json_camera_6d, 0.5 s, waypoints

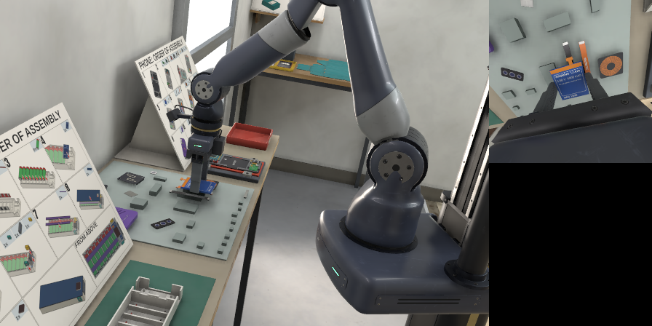R -104 41 1244, -15 91 38, 17 -35 92, 57. Base. Camera 584, 14 -91 -39
{"arm": {"position": [-0.104, 0.041, 1.244], "rotation": [-0.975, -0.199, 0.103, 0.170, -0.354, 0.920], "gripper": 0.057}, "base": [0.000, 0.000, 0.000]}

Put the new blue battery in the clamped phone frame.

{"arm": {"position": [-0.039, -0.022, 1.413], "rotation": [-0.975, -0.197, 0.104, 0.170, -0.358, 0.918], "gripper": 0.052}, "base": [0.000, 0.000, 0.000]}
